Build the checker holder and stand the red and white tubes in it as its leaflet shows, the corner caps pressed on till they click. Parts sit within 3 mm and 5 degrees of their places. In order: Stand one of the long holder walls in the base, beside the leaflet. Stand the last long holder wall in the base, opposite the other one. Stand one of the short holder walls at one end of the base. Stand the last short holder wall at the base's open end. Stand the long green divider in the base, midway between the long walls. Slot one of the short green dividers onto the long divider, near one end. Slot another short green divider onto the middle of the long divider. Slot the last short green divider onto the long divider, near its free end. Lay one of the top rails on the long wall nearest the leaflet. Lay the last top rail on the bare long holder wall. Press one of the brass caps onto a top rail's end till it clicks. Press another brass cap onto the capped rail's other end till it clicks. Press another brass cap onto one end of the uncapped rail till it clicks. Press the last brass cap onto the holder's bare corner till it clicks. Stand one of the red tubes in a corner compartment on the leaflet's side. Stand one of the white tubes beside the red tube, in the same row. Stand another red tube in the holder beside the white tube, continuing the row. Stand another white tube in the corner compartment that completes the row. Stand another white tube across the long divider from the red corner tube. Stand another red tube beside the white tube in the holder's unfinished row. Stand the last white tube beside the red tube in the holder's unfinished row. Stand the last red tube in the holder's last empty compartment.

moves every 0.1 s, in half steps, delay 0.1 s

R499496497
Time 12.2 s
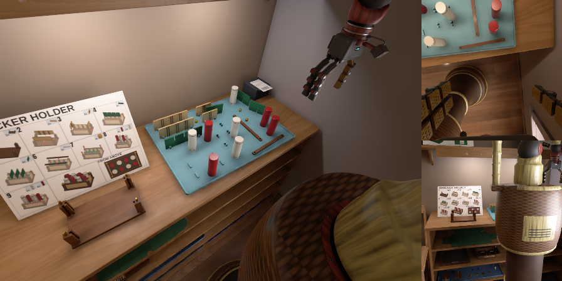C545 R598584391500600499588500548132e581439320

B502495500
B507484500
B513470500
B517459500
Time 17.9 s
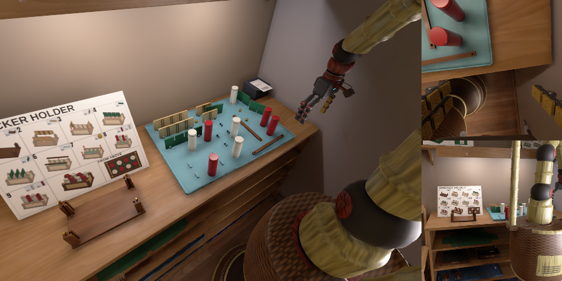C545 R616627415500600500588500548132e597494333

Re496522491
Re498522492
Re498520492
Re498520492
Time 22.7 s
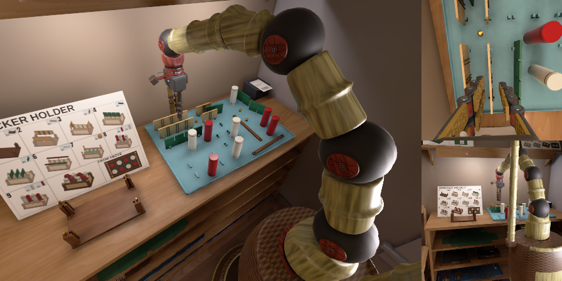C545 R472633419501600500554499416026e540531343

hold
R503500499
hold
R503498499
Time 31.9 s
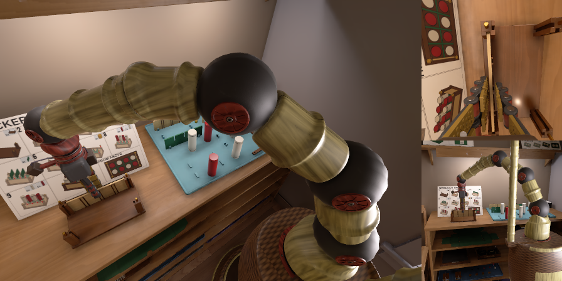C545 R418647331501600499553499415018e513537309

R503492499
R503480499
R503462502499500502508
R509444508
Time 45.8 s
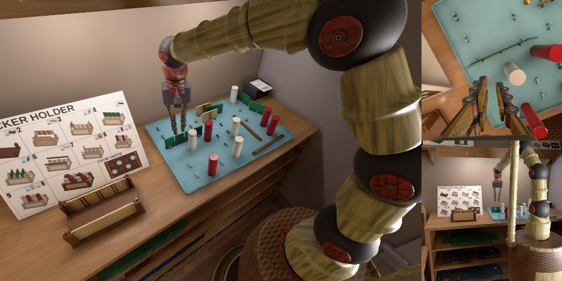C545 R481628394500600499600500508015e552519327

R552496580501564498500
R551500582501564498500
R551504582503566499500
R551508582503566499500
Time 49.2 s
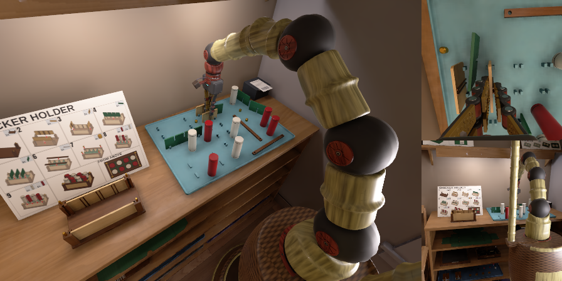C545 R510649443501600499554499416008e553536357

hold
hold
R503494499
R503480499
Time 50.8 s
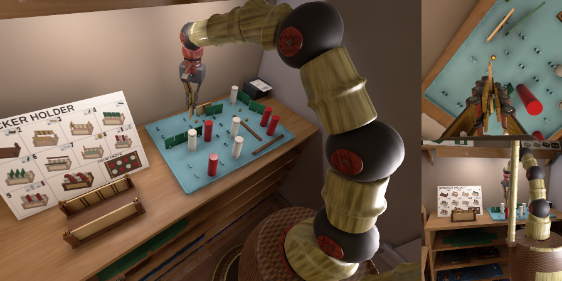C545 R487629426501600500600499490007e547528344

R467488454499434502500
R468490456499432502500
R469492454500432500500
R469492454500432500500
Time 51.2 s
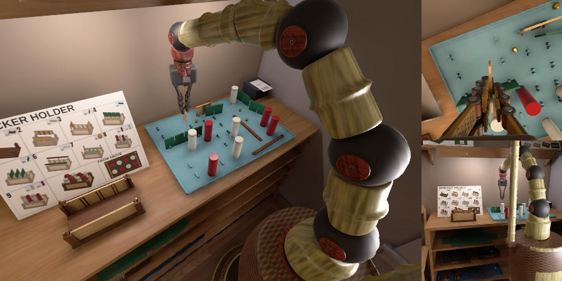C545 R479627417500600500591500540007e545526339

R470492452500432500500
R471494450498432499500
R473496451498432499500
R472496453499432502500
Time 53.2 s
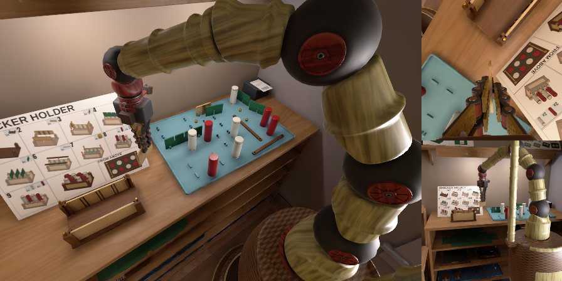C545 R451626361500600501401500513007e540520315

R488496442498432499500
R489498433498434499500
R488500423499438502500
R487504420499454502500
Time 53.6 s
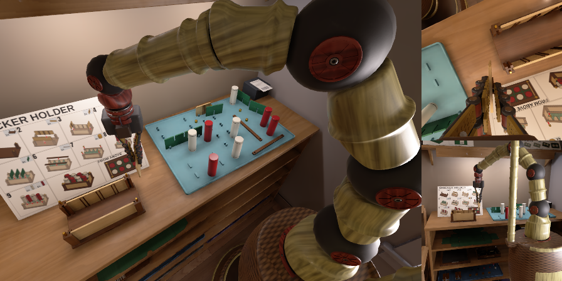C545 R448627347501600501407501463007e540519309

R489506428500474500500
R494514455498488499500
R499514478
R501508494
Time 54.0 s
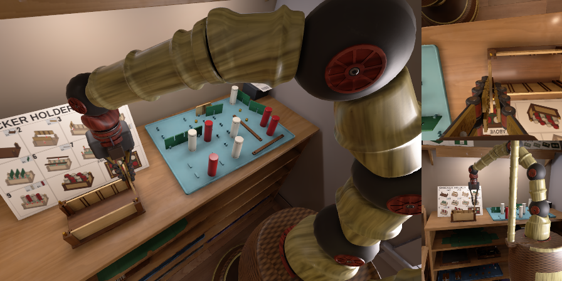C545 R445629334501600501416501446007e539519306

hold
hold
hold
hold
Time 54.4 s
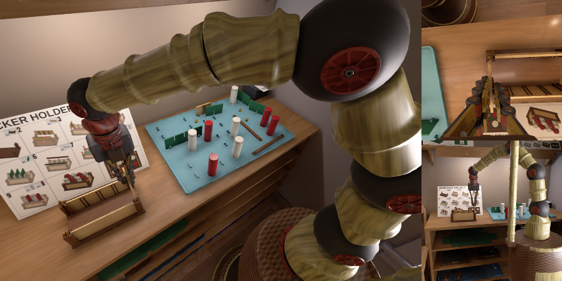C545 R445630333500600500416500446007e539519306

R503498499
R501500498
R501502498
R501502498
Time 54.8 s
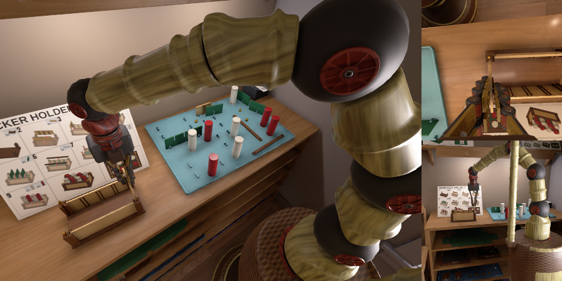C545 R445631333501600500416500447007e538520306

R503502499
R503504499
R503502499
hold
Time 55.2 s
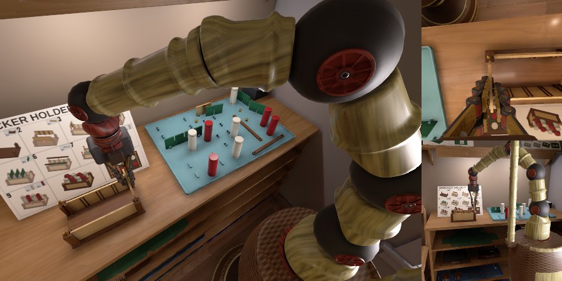C545 R445633333501600500415500447007e538520306

R503496499
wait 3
R503506499
R503516499
R503528499
R503534499
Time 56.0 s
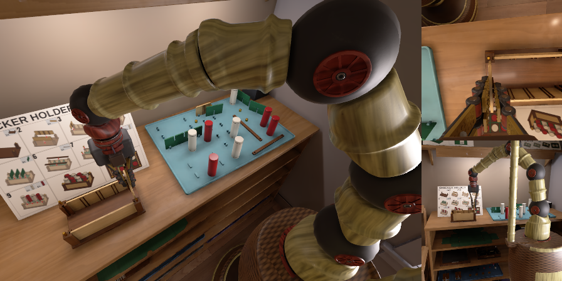C545 R445635333501600500415500447007e537521306

R503540499
R503538499501500503500
R504532498
R505522499
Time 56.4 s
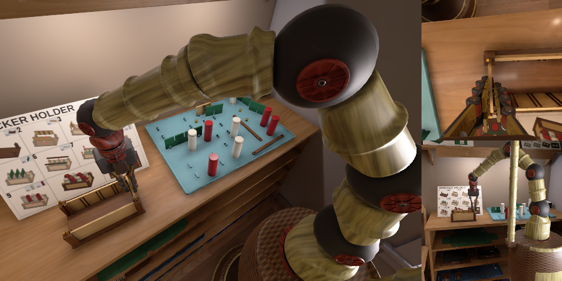C545 R445644334500600500416500446007e534523307

R503512499
hold
hold
R503496499
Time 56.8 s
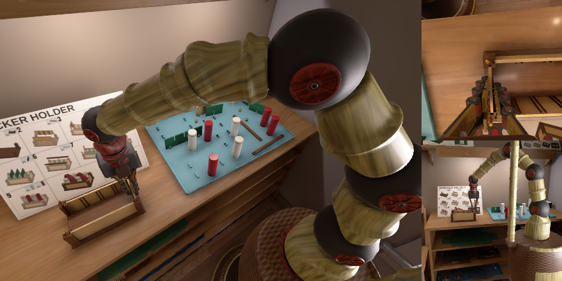C545 R445647333500600500416500446007e533524307

hold
hold
hold
R503496499500500500511
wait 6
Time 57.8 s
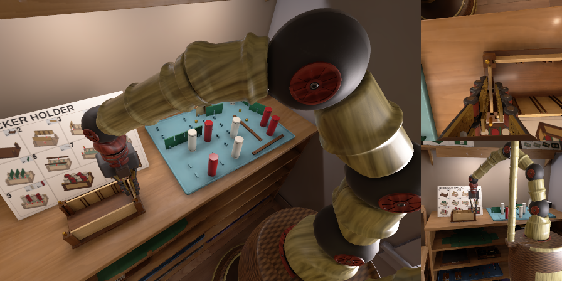C545 R445647333500600500416500446018e533524307

hold
R503492499
R503476499
R505464503500500500508
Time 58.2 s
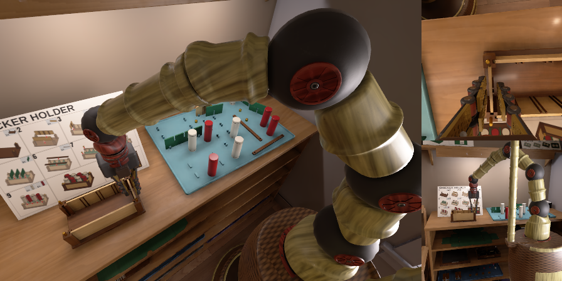C545 R445646333500600500416500446018e534523307

R509458512500502500500
R517462526500510500500
R526464550500524500500
R533468566500540500500
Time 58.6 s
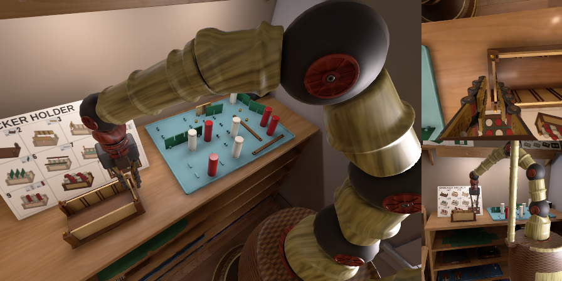C545 R447638338500600500413500451018e538521308

R533474566500556500500
R528482559500564500500
R526488550500564500500
R525492548501564498500
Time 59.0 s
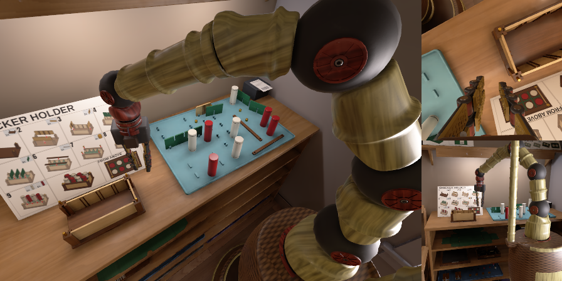C545 R453634352500600499400500492026e541520313

R525492548501564498500
R524494549502564501500
R525494548502566501500
R525496548500566500500
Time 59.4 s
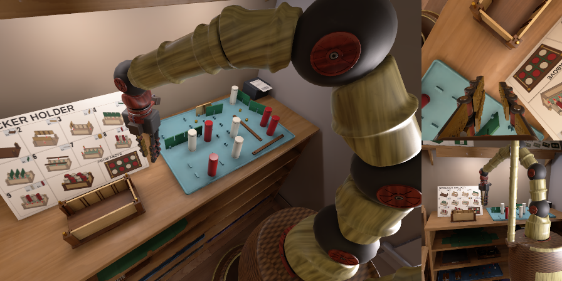C545 R458633363500600500408500540026e543520316

R523496547500564500500
R522498548500564500500
R524496549501564498500
R525498548501564498500
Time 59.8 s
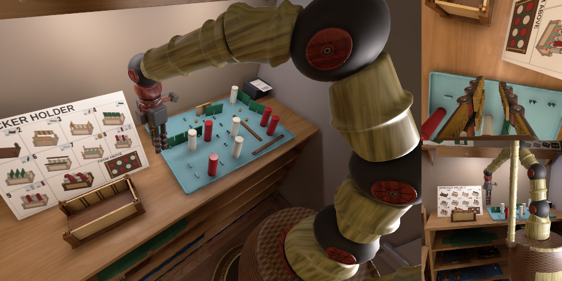C545 R463633374500600499439500579026e543521321

R525498548502566501500
R525498548502566501500
R525498548500564500500
R525500548500564500500
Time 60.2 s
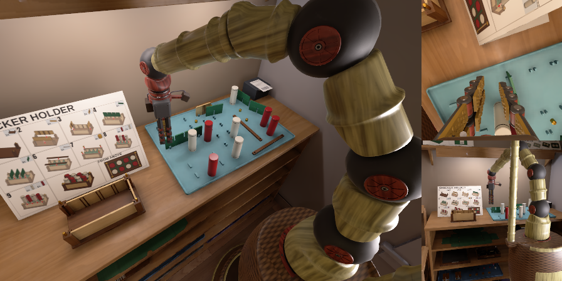C545 R468633384500600500484500599026e544522325

R525500548500564500500
R523500547500564500500
R525500548503566499500
R525500548503566499500
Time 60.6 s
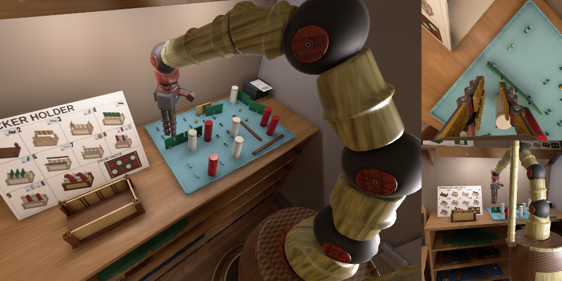C545 R472634395500600499533501594026e545523330

R525498548500564500500
R525500548500564500500
R525500548502564501500
R523500547502564501500
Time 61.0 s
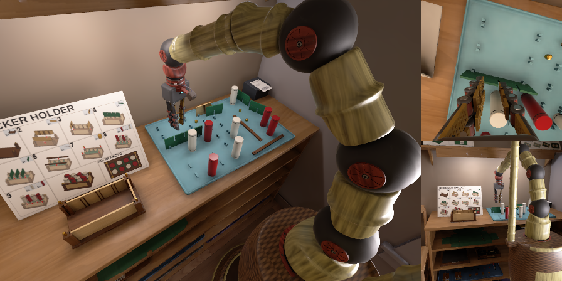C545 R477635406500600500574500567026e545525336

R523498547500566500500
R525500548500566500500
R524500549500564500500
R525500548500564500500
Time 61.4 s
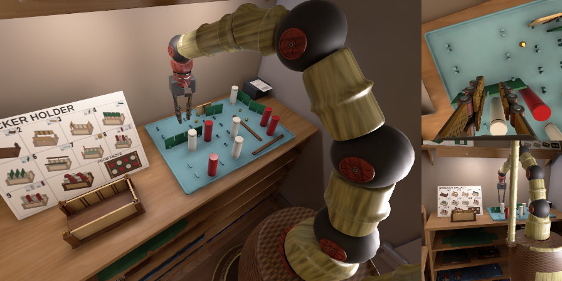C545 R482636417500600499597500524026e545528342

R525500548502564501500
R525500548502564501500
R523498547500564500500
R525500548501566498500
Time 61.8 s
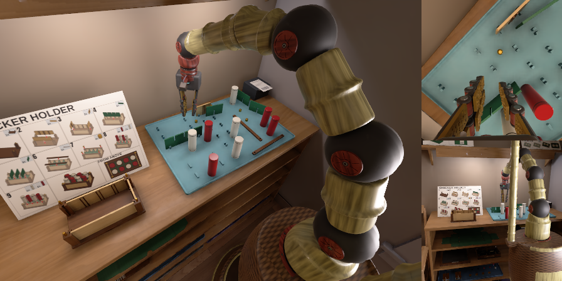C545 R487636428500600499597500475026e546532348

R524500549503566499500
R528500551502564501500
R533502562500562500500
R535504570500554500500
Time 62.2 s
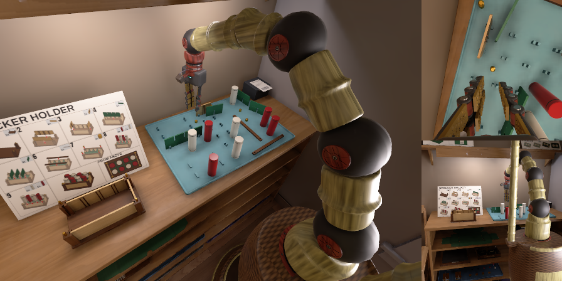C545 R492637439500600499573500432026e547536356

R533508566502536501500
R527508553502520501500
R517506534
R510508515
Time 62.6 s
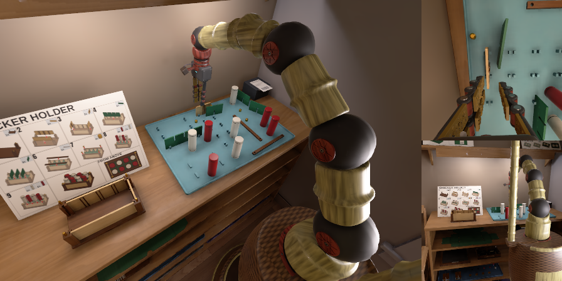C545 R497639452500600499555499416026e547541363

hold
hold
hold
R501508498
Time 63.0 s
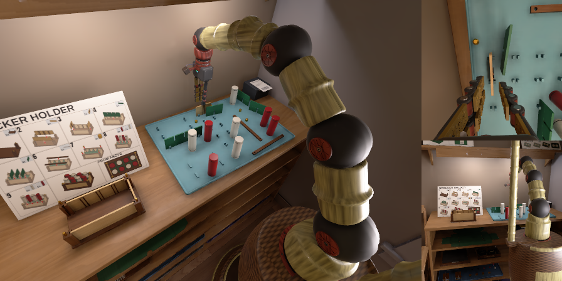C545 R498640454500600499554500416026e547543364

R501520498
R501530498
R503530499
R503524499
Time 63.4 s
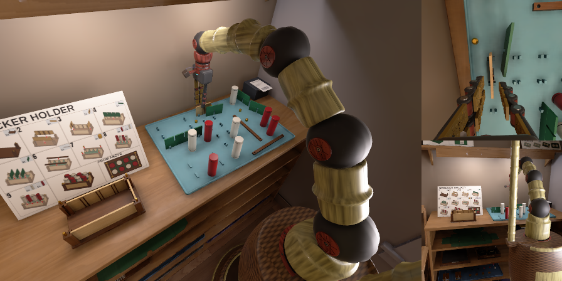C545 R498646454500600499554499416026e547545365

R503514499502500501474
hold
R502498497500500500500
hold
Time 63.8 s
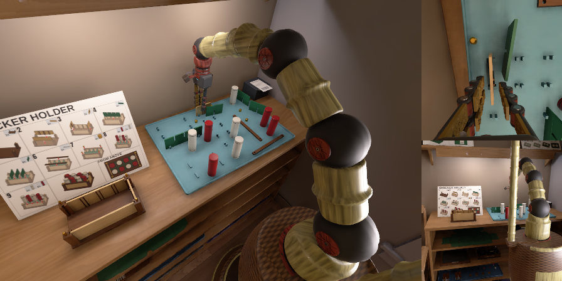C545 R498649454500600500554500416024e547545366

hold
R503496499
hold
hold
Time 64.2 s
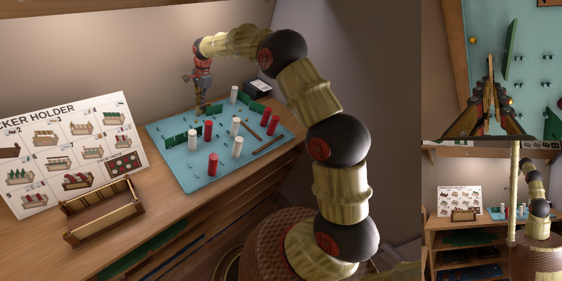C545 R498649454500600500554500416005e546545366

hold
hold
R503494499
R503480499
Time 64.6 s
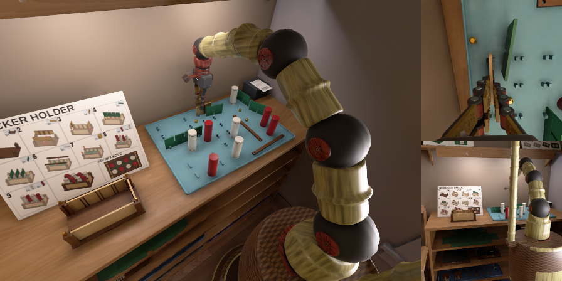C545 R498649454500600500554500416004e547545366

R501462498
R497440493
R489428484500498500500
R472434469500494500500
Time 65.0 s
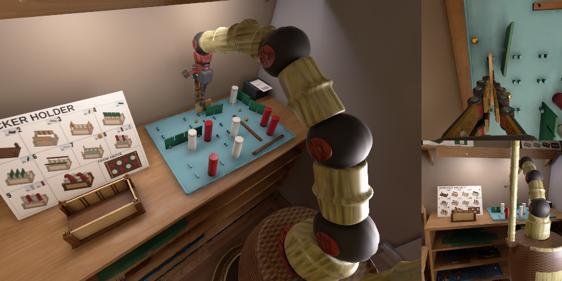C545 R497640453500600500555500416004e547541363

R453450454500490500500
R436470439498484499500
R423486426498476499500
R416498418500470500500
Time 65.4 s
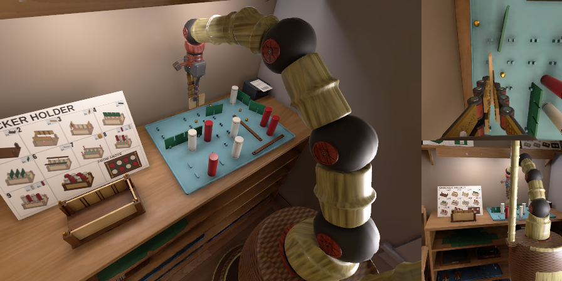C545 R488631444500600500561500421004e544538357

R415502412499466502500
R421500406499464502500
R427496403499464502500
R434492396499464502500
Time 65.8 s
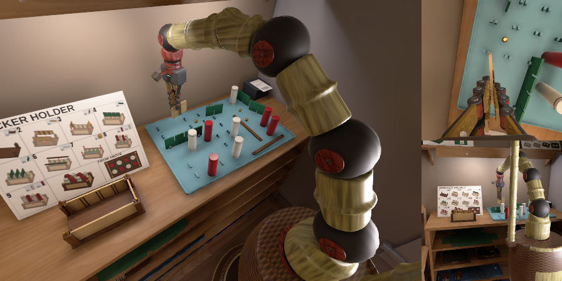C545 R467632422501600500581500441004e536534345

R442488391499464502500
R451486387497464501500
R458482387497466501500
R464478385497466501500
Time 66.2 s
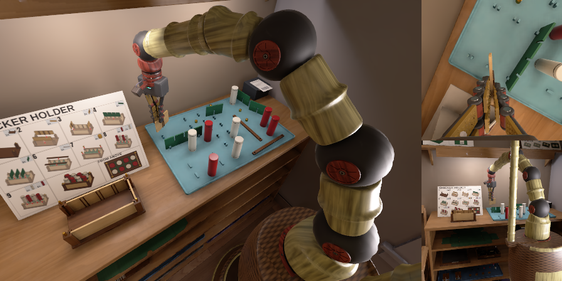C545 R455630398500600500594500465004e534529333

R470476382498464499500
R474474380498464499500
R474474380497464501500
R470476382497466501500
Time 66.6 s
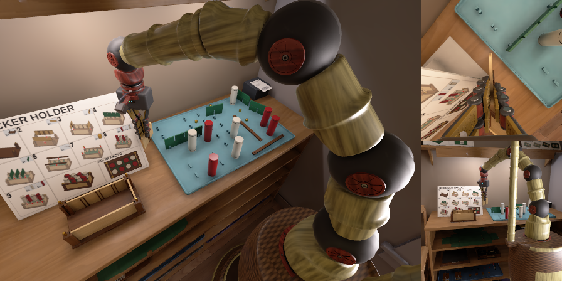C545 R448626372501600500600499491004e535523320

R467478383497466501500
R462482384497464501500
R456486386499464502500
R447490389499464502500
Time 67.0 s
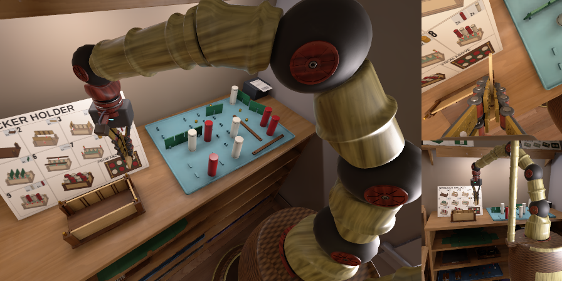C545 R440622346501600500598499519004e534521310

R438496393498466499500
R429506400498468499500
R423512407497468501500
R424514417498474503500
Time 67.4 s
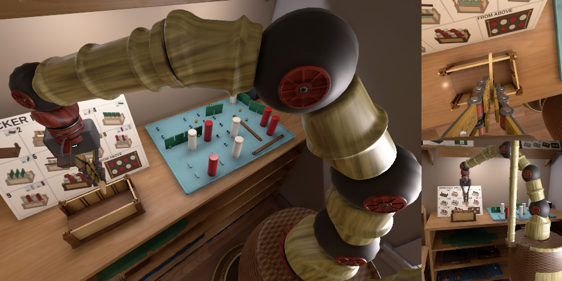C545 R427622326501600500592499540004e526525304

R427516427498484503500
R441518439499490502500
R455520455
R474518473
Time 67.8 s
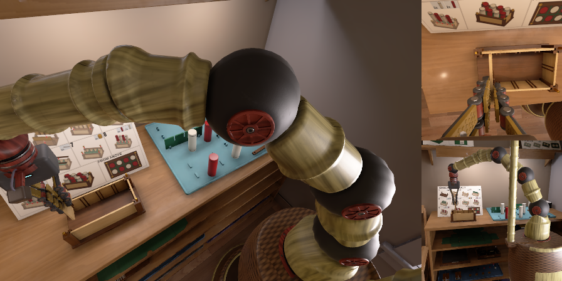C545 R410627308501600500584499554004e512535298

R491514488
R499506497
hold
hold
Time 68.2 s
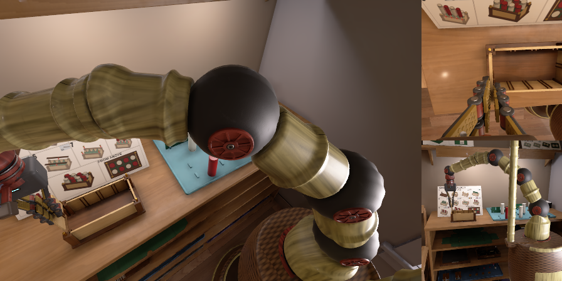C545 R408630305501600500584500554004e510536297

hold
hold
R504498498
R504500498
R504502498
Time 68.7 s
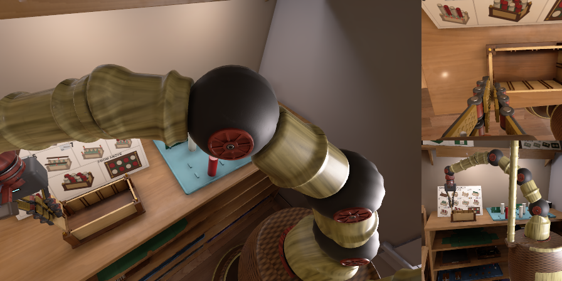C545 R408631305501600500585500553004e510536297

R503504499
R503504499
R503504499
hold
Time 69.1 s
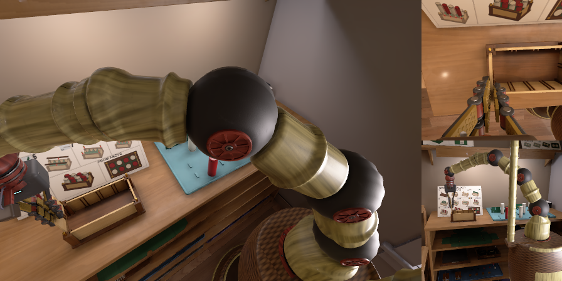C545 R408633305501600500585500553004e510537297

hold
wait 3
R504494500
hold
hold
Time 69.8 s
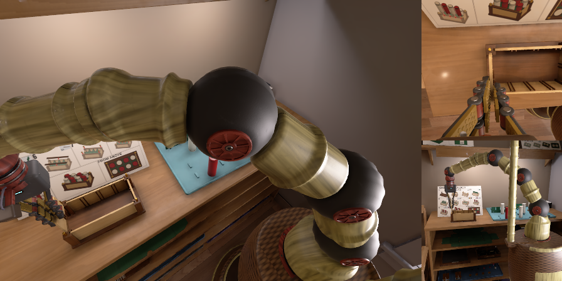C545 R408633305501600500585500553004e510536297

hold
R503506499
R503516499
R503528499
R503534499
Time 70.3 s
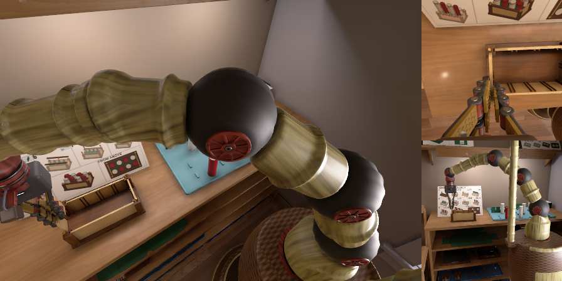C545 R408636305501600500585500553004e509538298

R501540498
R501538498
R501532498
R501522498
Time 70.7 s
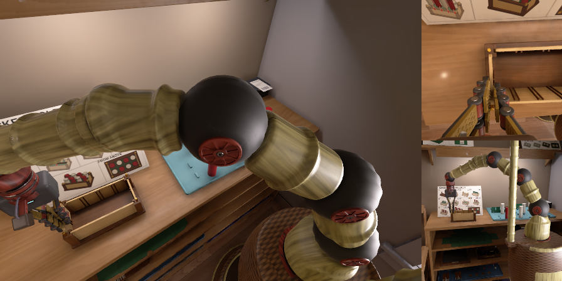C545 R408644305501600500585500553004e507540298

R501510498
hold
hold
R501496498499500502512
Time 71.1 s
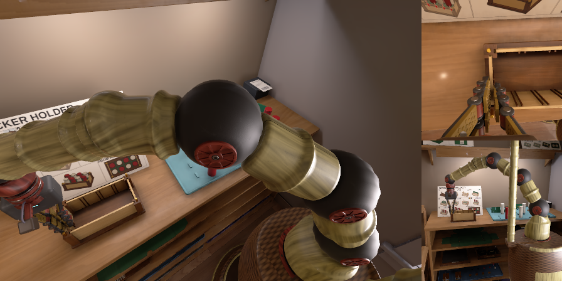C545 R408647305501600500585499553004e507541298

hold
hold
R501496498500500500500
hold
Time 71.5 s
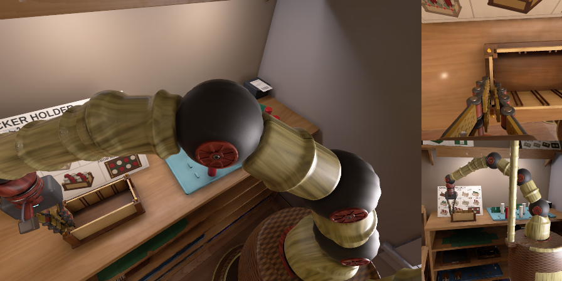C545 R407647305500600499585500553012e507541298

hold
R505486499
R505470499
R507452504500500500506
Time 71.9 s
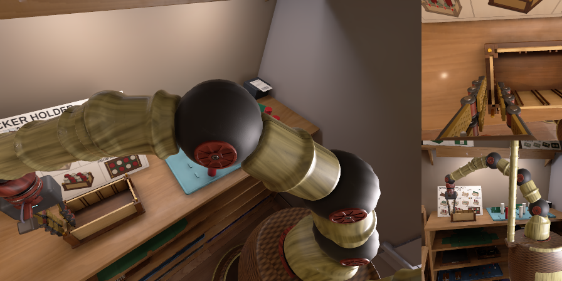C545 R408646305500600499585500553018e508540298

R512442514500502500500
R530446536500510500500
R551458563500520500500
R568474585500532500500
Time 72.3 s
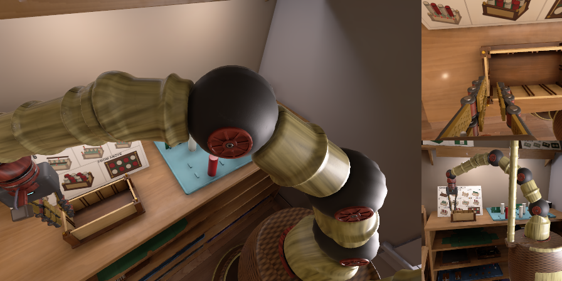C545 R412635311500600499587500549018e514533301

R575486596500546500500
R578494600501554498500
R580498601501554498500
R580498601501554498500
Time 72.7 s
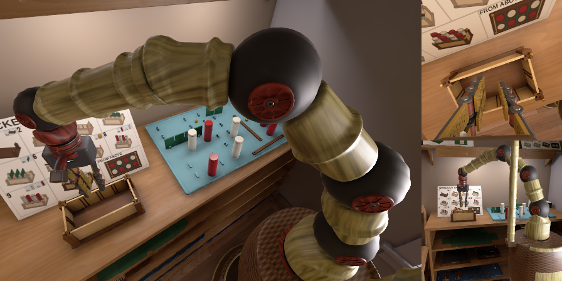C545 R428633332500600499599500516024e526527309

R581500602501556498500
R579500603503556499500
R580498601503554499500
R580498601501554498500
